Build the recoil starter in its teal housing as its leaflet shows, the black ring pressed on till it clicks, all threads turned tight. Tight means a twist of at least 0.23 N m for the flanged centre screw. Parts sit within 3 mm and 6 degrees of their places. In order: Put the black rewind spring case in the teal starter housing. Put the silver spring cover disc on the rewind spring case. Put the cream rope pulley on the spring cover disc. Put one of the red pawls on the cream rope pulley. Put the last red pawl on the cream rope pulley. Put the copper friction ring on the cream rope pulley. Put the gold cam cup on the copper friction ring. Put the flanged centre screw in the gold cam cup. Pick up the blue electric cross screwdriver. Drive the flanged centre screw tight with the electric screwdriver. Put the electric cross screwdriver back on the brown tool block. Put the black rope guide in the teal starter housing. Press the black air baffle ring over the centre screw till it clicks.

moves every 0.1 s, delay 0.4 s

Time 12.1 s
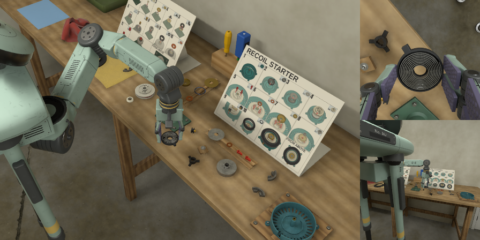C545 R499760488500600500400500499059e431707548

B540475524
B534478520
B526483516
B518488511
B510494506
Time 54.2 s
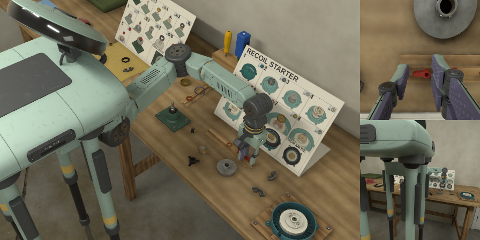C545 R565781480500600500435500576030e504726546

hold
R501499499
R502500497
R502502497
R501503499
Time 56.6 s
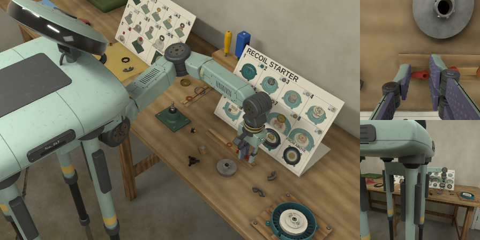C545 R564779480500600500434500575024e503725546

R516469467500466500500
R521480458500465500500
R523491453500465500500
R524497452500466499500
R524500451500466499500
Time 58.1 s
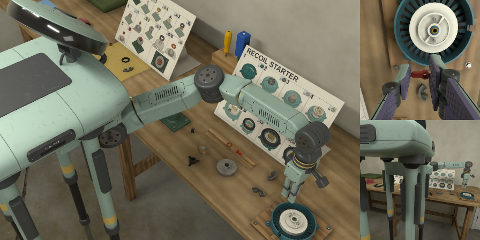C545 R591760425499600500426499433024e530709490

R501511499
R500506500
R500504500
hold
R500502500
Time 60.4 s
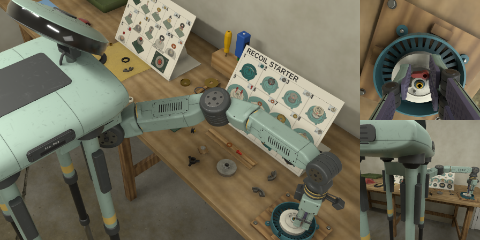C545 R597773413500600500458500409024e533717475

R500500500500500500506
hold
hold
R500496500
R500490500
R500484500
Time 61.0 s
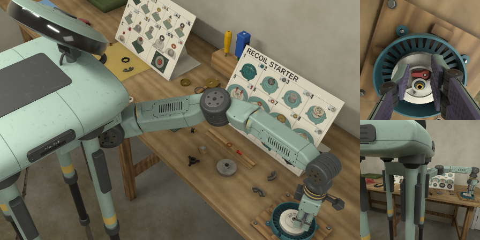C545 R597773413500600500458500409030e533717475

R500482500
R500486500
hold
hold
hold
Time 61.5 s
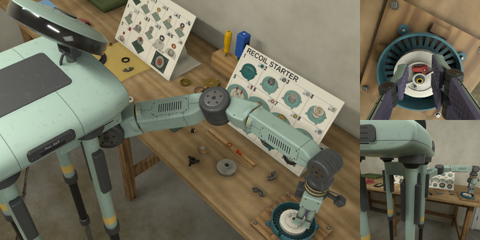C545 R597769413500600500458500409030e532715475

hold
R497493506500497500500
R492486514500492500500
R485485528500487500500
R478489540500483500500
R474495548500481500500e487488561
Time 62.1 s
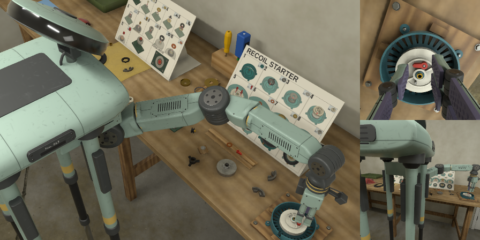C545 R597766413500600500458500409030e532714474

R472498550500480501500e485495560
R472500551500480501500e483502559
R473500550499480501500e481505554
R473500550500480501500e476501551
R472500551500480502500e472498548
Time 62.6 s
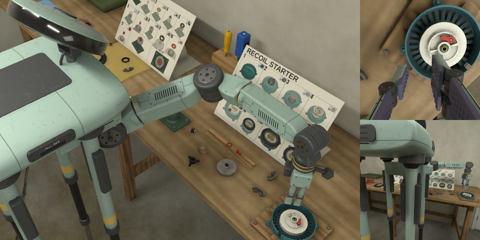C545 R589760428501600500481500402030e528707495

R472500550500481502500e472507546
R472501551500480501500e469509545
R473503551500480501500e464504542
R472505551500480501500e461500538
R475514546500480501500e463504533
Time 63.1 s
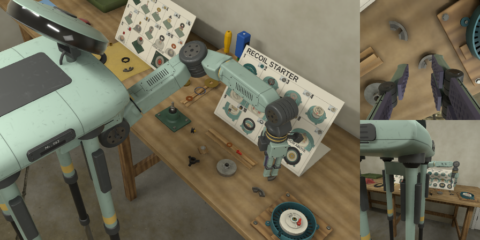C545 R574760455501600500518500402030e516706524

R479523540500481501500
R486527525500485501500
R493524511501490501500
R498516503501495501500
R500508501
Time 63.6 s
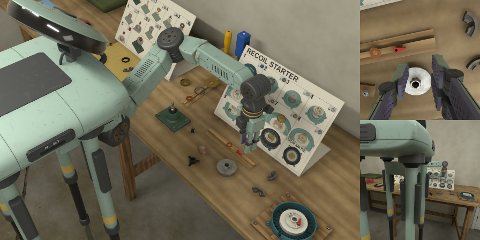C545 R560763481501600499552499414030e497709546

hold
R500501500
hold
hold
R501504499
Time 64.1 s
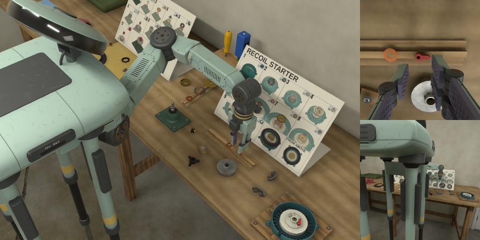C545 R556773488500600500565500424030e492712551

R502507498500501500500
R502509498
R502509499500501500500
R501511499
R500513499
R500510499
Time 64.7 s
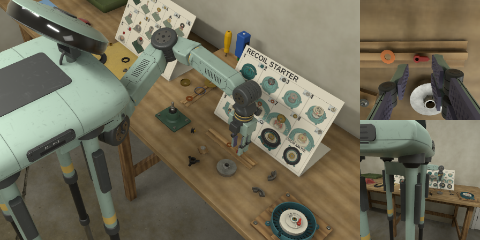C545 R557776487500600500564500423030e492713551

R500506500
hold
R500501500
R500500500500500500490
hold
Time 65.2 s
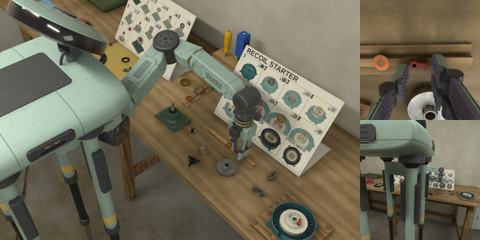C545 R557781487500600500564500423030e494716551

hold
hold
hold
hold
hold
hold
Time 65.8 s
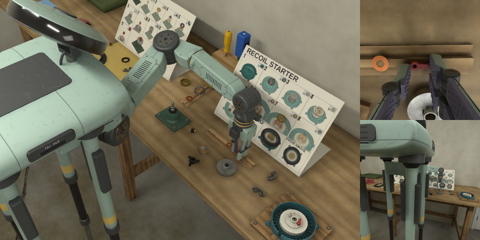C545 R557782487500600500564500423024e494716551

R500498500
R500495500
R500490500
R500486500500501500500
R500482500500504500500
R501477497500507500500
R505468489500512500500
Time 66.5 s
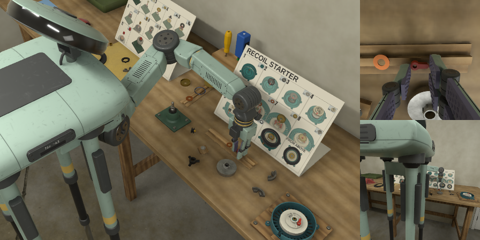C545 R557780487500600500564500423024e494715551

R510463478500517500500
R515469466500519500500
R519480456500519500500
R522491451500519500500
R522498450500519500500e538505462
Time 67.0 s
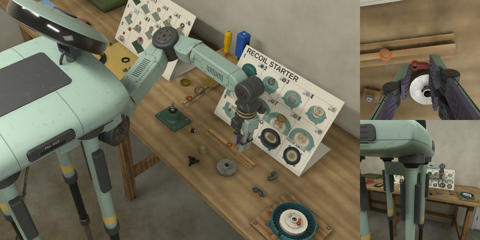C545 R559765483500600500550500413024e496709547

R522500449500519499500e536507460
R522501450500519499500
R522501449500519499500
R522501450499518499500
R523501450499519499500
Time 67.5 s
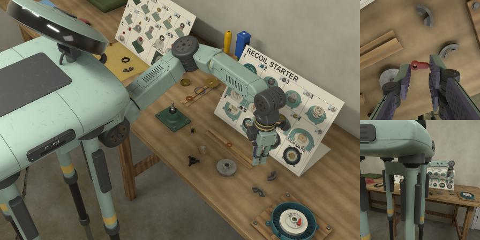C545 R569760460499600500520500402024e511709532

R523503450499519499500
R521510452500519499500
R519517458500518498500
R513521473499514498500
R507521486499510499500
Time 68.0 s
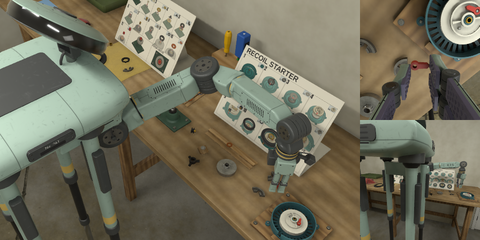C545 R580760433499600500485500401024e526712507

R503516497
R501510500
R500506501
R500504500
hold
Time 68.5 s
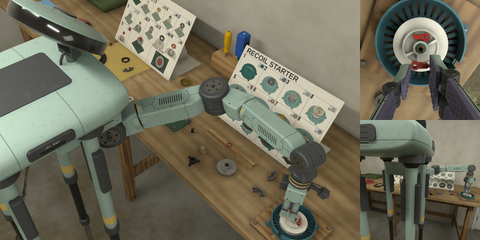C545 R587769417500600500460500408024e533718489

R500501500
hold
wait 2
R500501500500501500500
R500502500500502500500
R500503500500502500500
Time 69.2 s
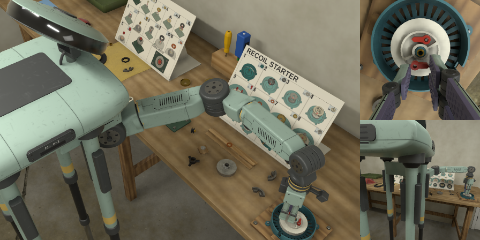C545 R587771417500600500460500408024e533719489

hold
R501502500
hold
R500501500
R500501500
R500502500
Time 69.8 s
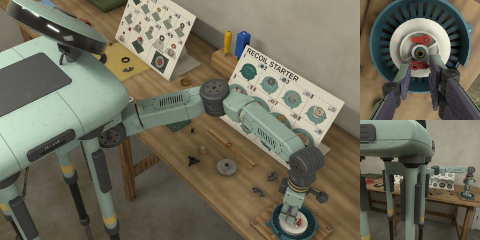C545 R587772417500600500458500409024e533720489

R500503500
hold
hold
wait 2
R500500500500500500510
R500500500500500500506
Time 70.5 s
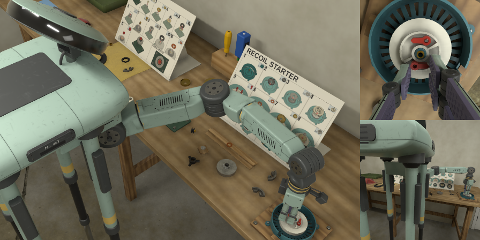C545 R587773417500600500458500409024e533720489

hold
hold
R500496500
R500490500
R500484500
R500483500
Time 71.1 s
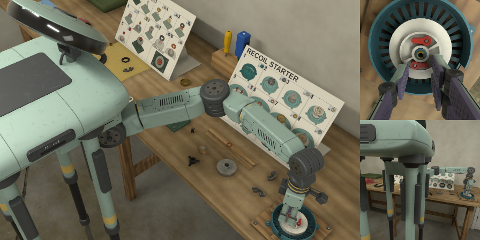C545 R587773417500600500458500409030e533720489

R500487500
R500494500
hold
hold
R497494505500501500503
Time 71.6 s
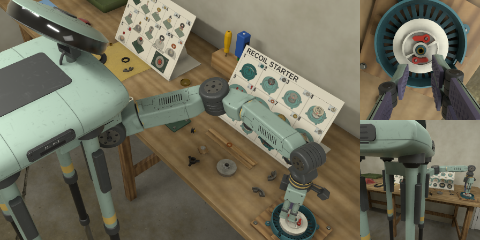C545 R587768418500600500458500409030e533718489

R494487513500503500500
R489486526500504500500
R483489538500505500500
R480494545500506500500
R478497547500507501500
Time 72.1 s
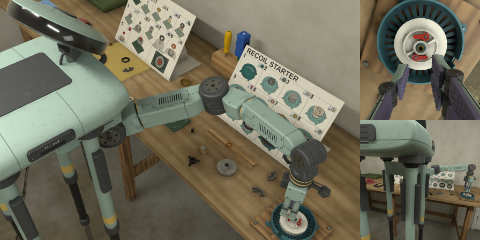C545 R587765418500600500457500409031e532717489

R478500548500507501500
R478500549500507501500
R477500549500506501500e476504544
R477500549501506501500e474507543
R477501549501507501500
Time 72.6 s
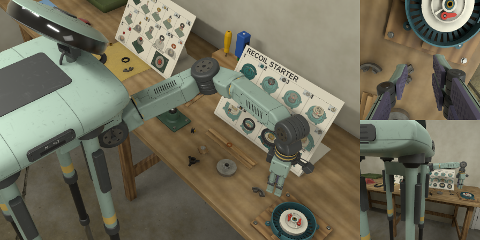C545 R577760440501600500447500415033e524713516

R478501549500507501500
R478501549500507501500
R477501549500507501500
R477504548500506501500
R479509546500506501500e459498528
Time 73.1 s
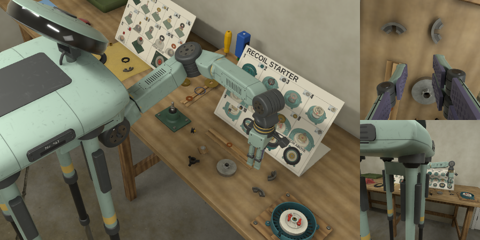C545 R566760463501600500438501421033e512715534

R482519540501506501500e462499523
R485527533501506501500e471511519
R491528521500505500500e483517513
R496523510500504500500
R499515502
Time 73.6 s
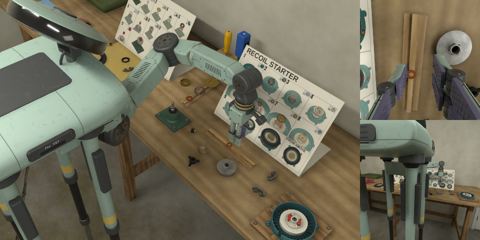C545 R555762489501600499429500429033e492718553

R500508500
R500503500
hold
hold
hold
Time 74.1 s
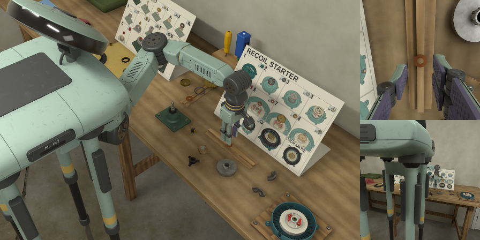C545 R550774499500600500424500435033e484723559

R500503500
R500507500
R500510500
R500510500
R500511500
R500512500
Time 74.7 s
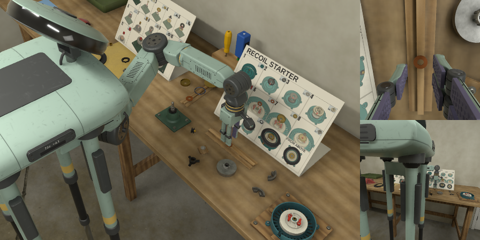C545 R550776499500600500424500435033e484724559

R500510500
R500506500
hold
R500501500
R501500500500500500485
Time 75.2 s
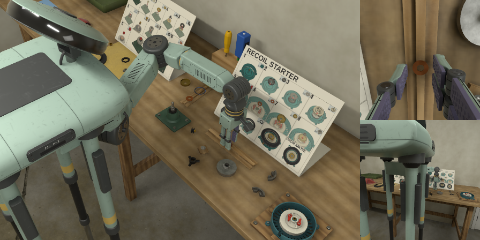C545 R550781499500600500424500435033e484727559

hold
R500500500
hold
hold
hold
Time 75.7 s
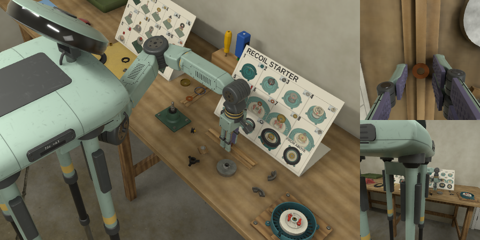C545 R550783499500600500424500435031e484727560

R500500500500500500497
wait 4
R500498500
R500494500
R500490500
R500486500
R500483499500499500500
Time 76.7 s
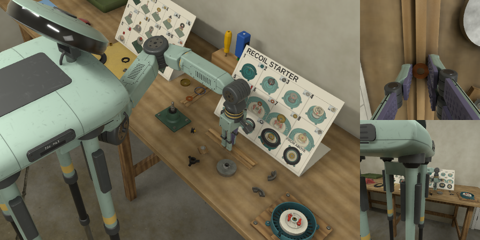C545 R550783499500600500424500435020e484727560

R501478497
R505471490500498500500
R510465482500497501500
R515469470500496501500
R520477461500496500500
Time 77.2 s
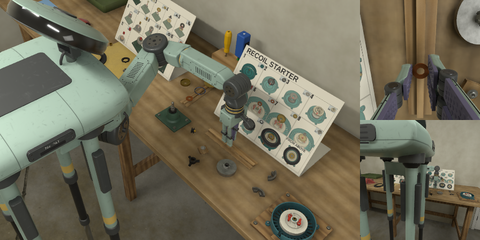C545 R550776498500600500424500434020e484724559

R522488456500496500500
R523494454500496500500
R523498455500497500500
R524500453500497499500
R524501453500496499500
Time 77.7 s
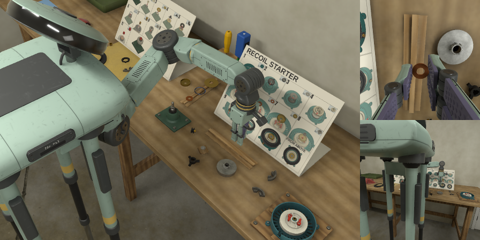C545 R558761484500600500429500430020e494715550

R524501453500496499500
R524500453500496499500
R524500454499496499500
R525500453499497499500
R524501454500497499500
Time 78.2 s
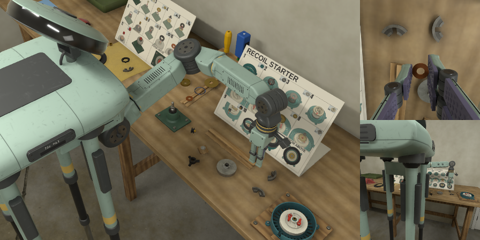C545 R571760457499600500434500425020e516711527

R524503453500496499500
R524505454500496499500
R522510457500497499500
R519516463500497499500
R513520476499497499500
